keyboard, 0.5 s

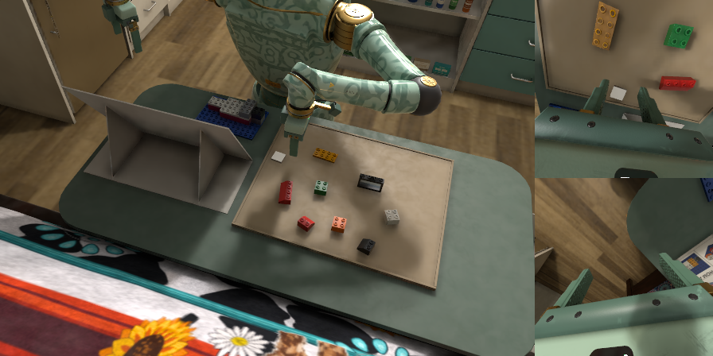R -393 774 1168, 0 100 0, 64 0 -77, 110. L 95 874 846, 0 100 2, -30 2 -95, 48. Base. Camera 957, 2 77 64, 100 -2 0

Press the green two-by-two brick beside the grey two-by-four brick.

L> d58 f18 s82 q3
